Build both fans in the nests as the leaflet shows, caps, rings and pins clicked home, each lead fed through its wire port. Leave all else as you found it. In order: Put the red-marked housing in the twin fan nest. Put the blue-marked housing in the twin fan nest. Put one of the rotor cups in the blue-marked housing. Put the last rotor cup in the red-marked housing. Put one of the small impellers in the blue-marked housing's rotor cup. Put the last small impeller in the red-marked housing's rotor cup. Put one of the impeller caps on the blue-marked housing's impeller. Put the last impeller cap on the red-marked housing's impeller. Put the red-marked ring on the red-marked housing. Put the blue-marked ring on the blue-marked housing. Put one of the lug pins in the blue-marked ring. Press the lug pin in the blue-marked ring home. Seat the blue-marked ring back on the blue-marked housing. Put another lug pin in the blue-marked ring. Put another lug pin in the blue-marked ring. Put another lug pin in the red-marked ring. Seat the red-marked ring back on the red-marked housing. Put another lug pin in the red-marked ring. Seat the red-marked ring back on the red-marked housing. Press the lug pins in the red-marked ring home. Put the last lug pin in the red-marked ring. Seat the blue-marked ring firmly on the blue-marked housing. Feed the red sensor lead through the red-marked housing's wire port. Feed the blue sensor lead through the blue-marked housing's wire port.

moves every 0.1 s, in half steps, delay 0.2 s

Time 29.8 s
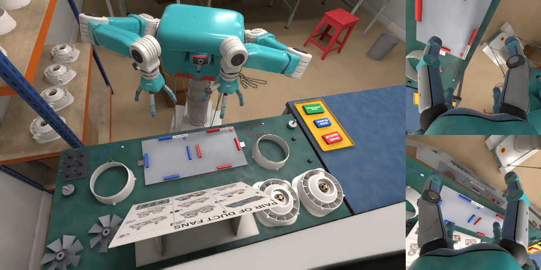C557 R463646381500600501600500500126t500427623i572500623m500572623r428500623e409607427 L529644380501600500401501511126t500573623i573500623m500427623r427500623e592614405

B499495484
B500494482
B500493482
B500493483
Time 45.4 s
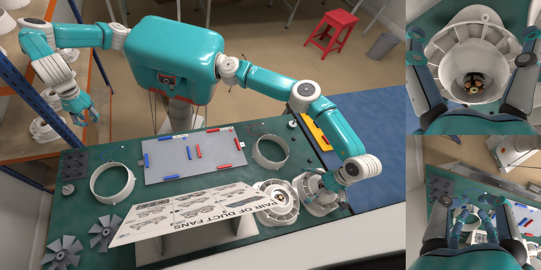C557 R408647355500600501597500478028t500479623i520500623m500521623r480500623e366607412 L626683309499600501417500444126t500591611i590500612m500410612r409500611e601628376

Lt500494505i495500504m500505504r505500504
Lt500497501i494500504m500506504r506500504
Li494500504m500507504r506500504
Lt500493504i493500504r507500504
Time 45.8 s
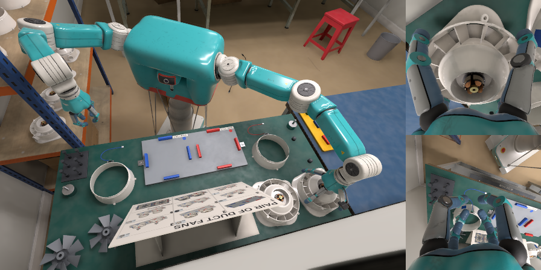C557 R408647355500600501597500478028t500479623i520500623m500521623r480500623e366607412 L626683309499600500417500444126t500586616i586500615m500414615r414500615e601628376

Lt500489506i487500506m500513506r513500506
Lt500490505i489500505m500509504r511500505
L501488502t500490505i488500505m500511505r511500505
L503468503t500490505i487500506m500512505r512500505
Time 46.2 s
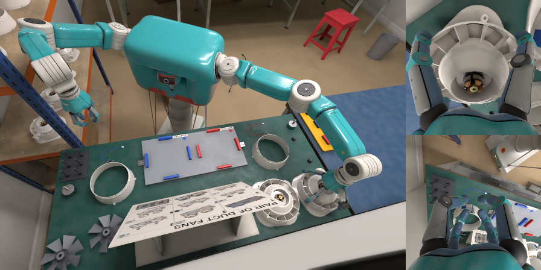C557 R408647355500600501597500478028t500479623i520500623m500521623r480500623e366607412 L626683309500600501417500444126t500583617i584500616m500417617r416500616e601628376

L499446511t500489505i486500506m500514506r514500506
L493434526t500488506i485500507m500515507r515500507
L476434540t500487506i483500507m500516507r516500507
L450438549500502500500t500486506i482500507m500517507r517500507
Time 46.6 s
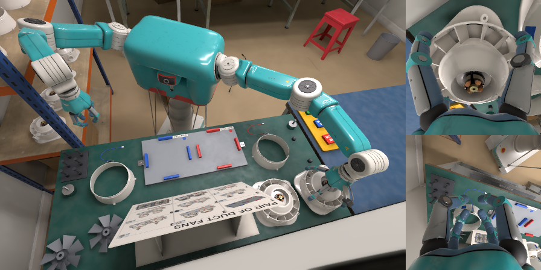C557 R408647355500600501597500478028t500479623i520500623m500521623r480500623e366607412 L626677310500600501417500444126t500583617i583500617m500418617r417500616e601626377

L425446551500504500500t500485507i480500508m500519508r519500508
L413456548500504500500t500484507i479500508m500521508r521500508
L405462544501506502500t500483506i478500508m500522508r522500508
L399468541500506503500t500482507i476500509m500524509r524500509
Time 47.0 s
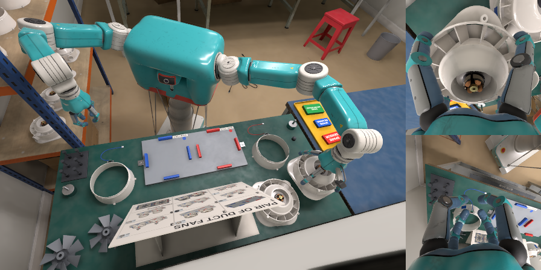C557 R408646355500600501597500478028t500479623i520500623m500521623r480500623e366607412 L613663321500600500416501446126t500582617i582500617m500418617r418500617e607619390

L398472539500506503500t500481507i475500509m500525509r525500509
L398474539501506502500t500481508i473500509m500527509r526500509
L398478537501506502500t500480508i472500509m500528509r528500509
L398480537501506502500t500478508i470500509m500530509r530500509
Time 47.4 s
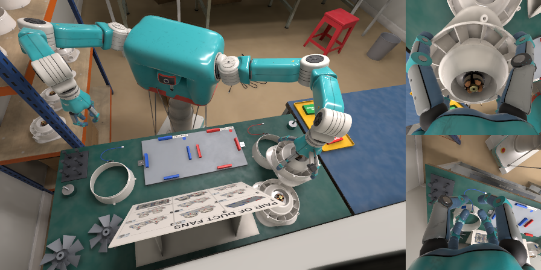C557 R408646355500600501597500478028t500479623i520500623m500521623r480500623e366607412 L591657330500600500414500449126t500581617i582500617m500419617r418500617e609616398

L395482536500506500500t500477508i469500509m500531509r531500509
L395484536500506500500t500476508i467500509m500532509r532500509
L397488538501508502500t500475508i466500509m500534509r534500509
L397490538500508503500i465500509m500535509
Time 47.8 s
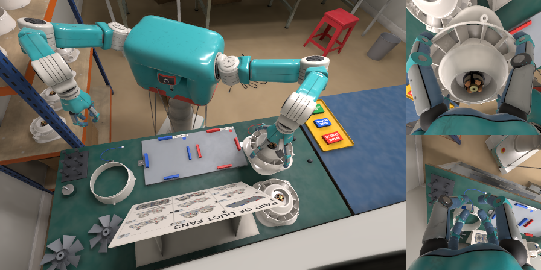C557 R408646355500600501597500478028t500479623i520500623m500521623r480500623e366607412 L571654337501600500412501453126t500581617i581500617m500419617r419500617e609616397

L395494536500506503500e475498451
L395498536501506502500e467494444
L403506536500506500500
L414516534500506500500
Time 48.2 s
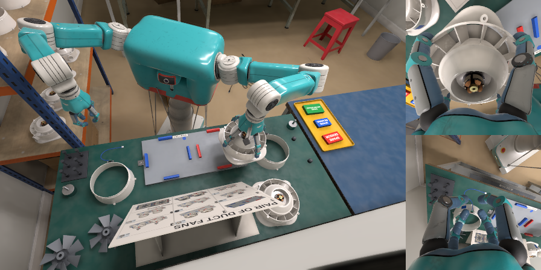C557 R408646355500600501597500478028t500479623i520500623m500521623r480500623e366607412 L546653346500600500409500458126t500581617i581500617m500420617r419500617e604616387

L441524525501504502500
L469530515
L488524507501502502500
hold
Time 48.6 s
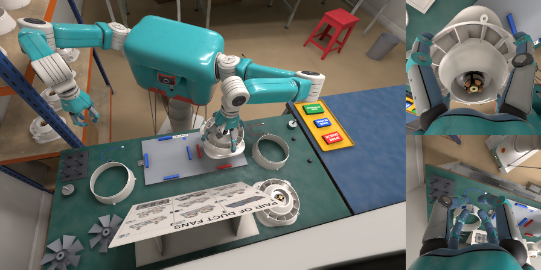C557 R408647355500600501597500478028t500479623i520500623m500521623r480500623e366607412 L530658352500600500408500461126t500581617i581500617m500420617r419500617e597616376

L500498500
hold
hold
Lt500474508i465501509m500534509r534501509
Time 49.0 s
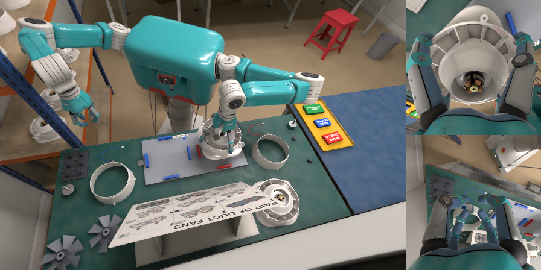C557 R408647355500600501597500478028t500479623i520500623m500521623r480500623e366607412 L529660352500600501408500462126t500581617i581500617m500420617r419500617e596617375

hold
Li465501509r534501509
Li465501509r534501509
Li465501509r534501509
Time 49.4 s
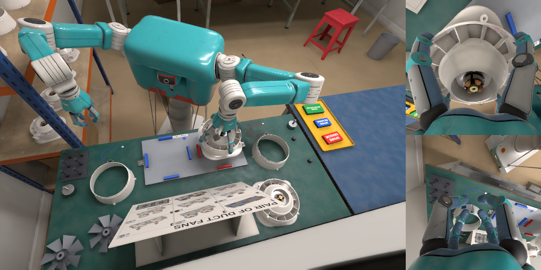C557 R408647355500600501597500478028t500479623i520500623m500521623r480500623e366607412 L529660352500600501408500462126t500581617i581500617m500420617r419500617e596617375

Li465501509r534501509
L505506506498500501500t500475508i464500509m500536509r536500509
L514522511497500503500
L516538513497498503500
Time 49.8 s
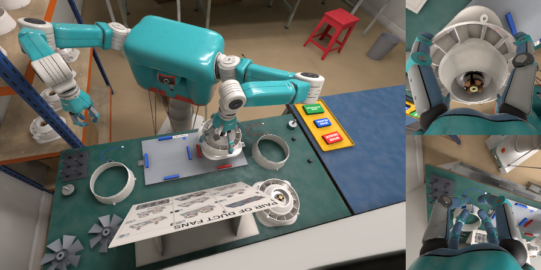C557 R408647355500600501597500478028t500479623i520500623m500521623r480500623e366607412 L529660352500600500408500462126t500581617i581500617m500420617r419500617e596617375

L509550508
L503552503498500501500
L501546502
L501534502
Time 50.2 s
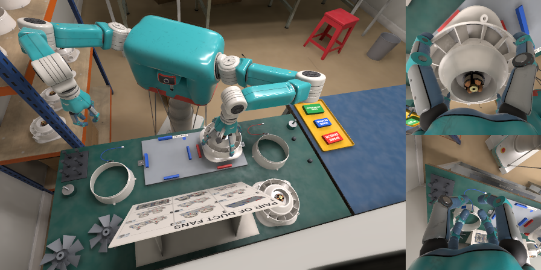C557 R408647355500600501597500478028t500479623i520500623m500521623r480500623e366607412 L531670354498600499408498461126t500581617i581500617m500420617r419500617e600618379

L501526502
L500516500
L503510503
hold
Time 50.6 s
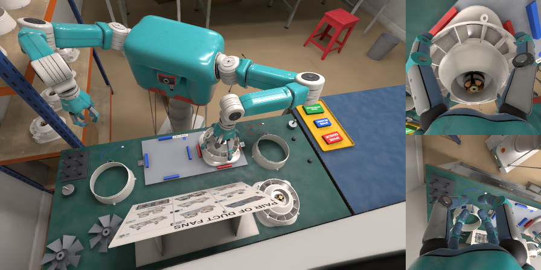C557 R408647355500600501597500478028t500479623i520500623m500521623r480500623e366607412 L531678354498600498408497461126t500581617i581500617m500420617r419500617e600620379

hold
hold
Lt500488506i482500507m500517507r518500507
L505496503t500501500i500500501m500500501r500500501
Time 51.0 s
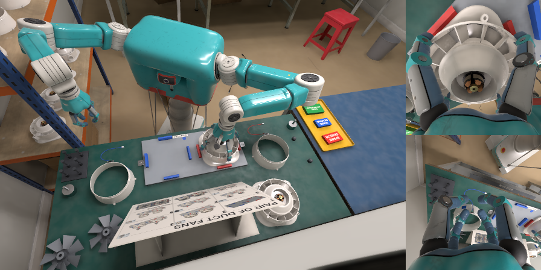C557 R408647355500600501597500478028t500479623i520500623m500521623r480500623e366607412 L530679354498600498408497462126t500582617i581500617m500420618r419500617e600621378

L505494503t500501499i501500499m500499499r499500499
L504494502t500501499i502500499m500498499r498500499
L504494502t500502498i502500498m500497498r498500498
L501490502t500507494i507500496m500492495r493500496
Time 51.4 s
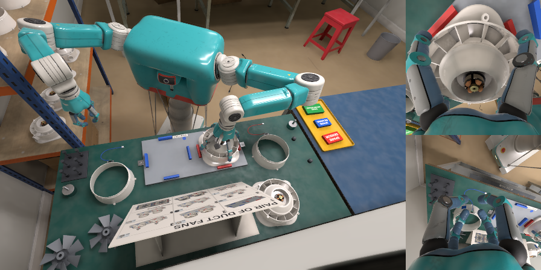C557 R408647355500600501597500478028t500479623i520500623m500521623r480500623e366607412 L531679354498600498408497462126t500585615i584500616m500418617r416500616e600621378

L500482503i508500495m500492495r492500495
L500470503t500505497i504500497m500495497r495500497
L501446502t500501500i501500499r499500499
L501426502t500499501
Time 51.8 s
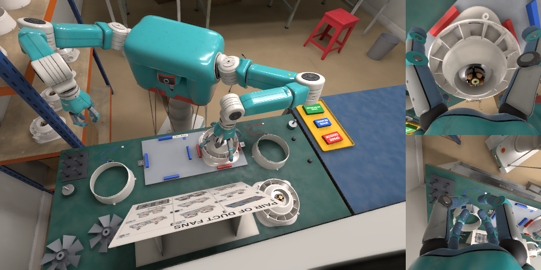C557 R408647355500600501597500478028t500479623i520500623m500521623r480500623e366607412 L531677354498600499408497462126t500590611i589500612m500412613r410500612e600620379

L508428504
L520440502500498500500t500499501m500499500
L542460491500492500500
L563478479502488499500
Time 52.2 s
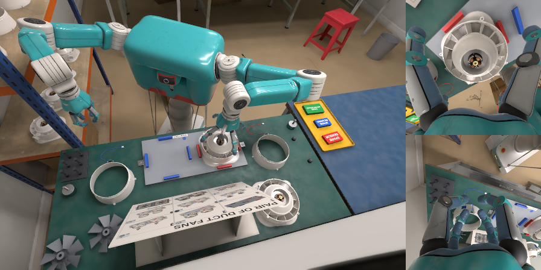C557 R408647355500600501597500478028t500479623i520500623m500521623r480500623e366607412 L532662354498600498408497461126t500591611i590500612m500410612r410500612e600617380

L578488462502482499500
L586494448500474500500
L586498438500470500500
L581500434502468499500
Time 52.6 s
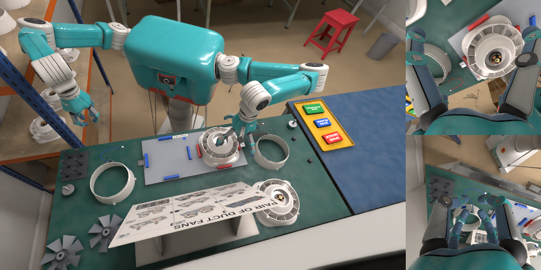C557 R408646355500600501597500478028t500479623i520500623m500521623r480500623e366607412 L547658348498600499413498451126t500591611i590500612m500409612r410500612e605616388

L577502427502466499500
L572502423502466499500
L566502420500466497500
L560504418499466498500
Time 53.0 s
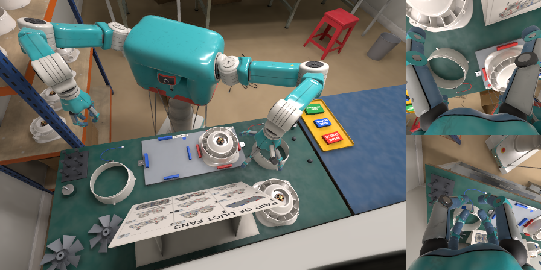C557 R408647355500600501597500478028t500479623i520500623m500521623r480500623e366607412 L564659332498600500428499430126t500591611i590500612m500409612r410500612e606617391

L554504412499466498500e471512446
L548506410500466497500e461512436
L532510412499468498500e455514436
L519516422499472498500
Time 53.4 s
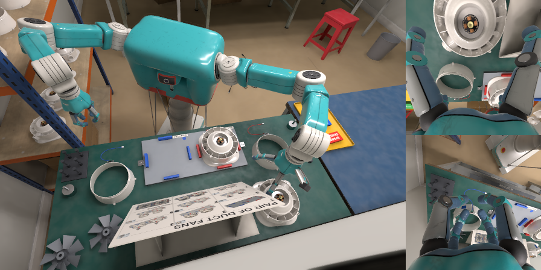C557 R408647355500600501597500478028t500479623i520500623m500521623r480500623e366607412 L577660313499600500449500414126t500591611i590500612m500409612r410500612e602620381

L505518447499480498500
L496518470499486498500
L496510488
hold
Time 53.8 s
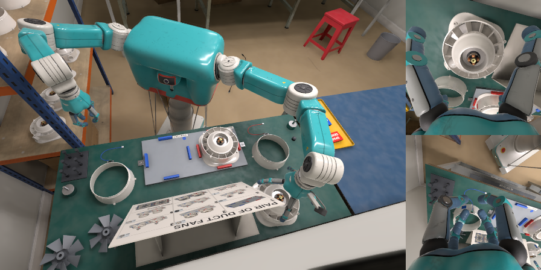C557 R408647355500600501597500478028t500479623i520500623m500521623r480500623e366607412 L581664298500600501466501406126t500591611i590500612m500409612r410500612e592623368

hold
hold
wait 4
L502512506
L505528509
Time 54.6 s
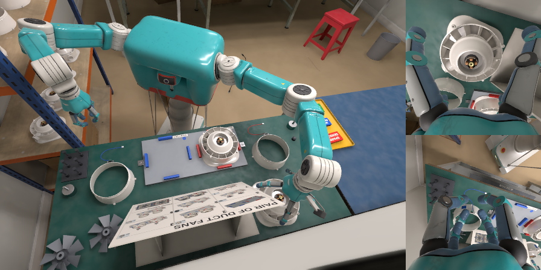C557 R408647355500600501597500478028t500479623i520500623m500521623r480500623e366607412 L580665297500600500467500405126t500591611i590500612m500409612r410500612e591624367

L506538508
L504542505
L501544502
L501544502
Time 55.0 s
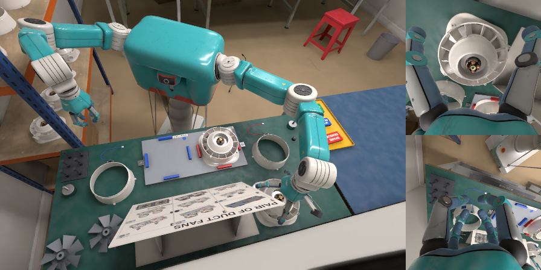C557 R408647355500600501597500478028t500479623i520500623m500521623r480500623e366607412 L581670298500600500467500405126t500591611i590500612m500409612r410500612e593626369

L501538502
L500528503
L500514503
L501504502
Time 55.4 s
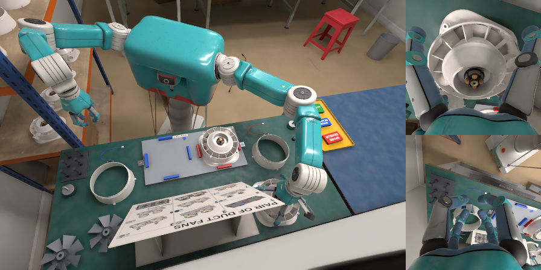C557 R408647355500600501597500478028t500479623i520500623m500521623r480500623e366607412 L581681298500600500467500405126t500591611i590500612m500409612r410500612e595628369

hold
hold
hold
Lt500494504i495500504m500503501r505500504
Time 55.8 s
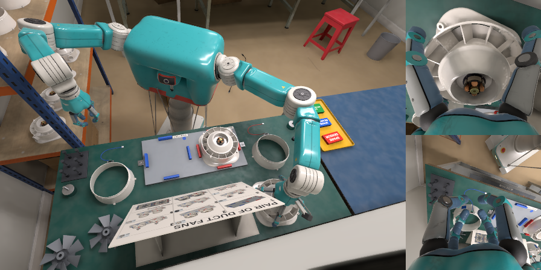C557 R408647355500600501597500478028t500479623i520500623m500521623r480500623e366607412 L581683298500600500467500405126t500591611i590500612m500409612r410500612e595629369

hold
Lt500495504i495500504m500503502r505500504
Lt500496503i495500504m500505504r506500504
Lt500501499i499500500r501500500
Lm500506504
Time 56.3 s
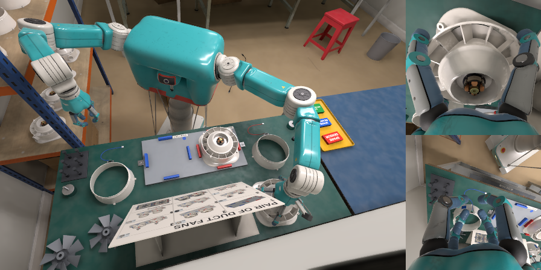C557 R408647355500600501597500478028t500479623i520500623m500521623r480500623e366607412 L581683298500600500467500405126t500586615i586500615m500412613r413500614e595629369

Lt500496502i492500504m500506503r507500504
Lt500493504i489500506m500510504r511500506
L500486500m500509504
L501464502
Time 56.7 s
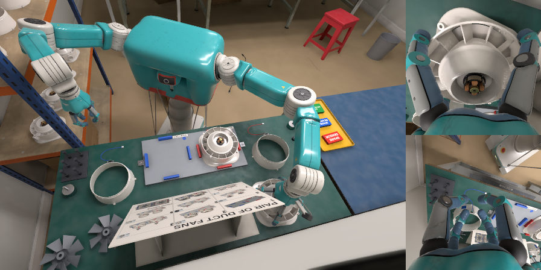C557 R408647355500600501597500478028t500479623i520500623m500521623r480500623e366607412 L581683298500600500467500405126t500586615i585500615m500415616r414500615e595629369

L502434506498500501500t500495503i490500505r510500505
R500496503 L506406513t500494503i489500505m500508504r511500505
L507396528500498500500t500493504i487500506m500510505r513500506
L507398543t500492504i486500506m500511505r514500506
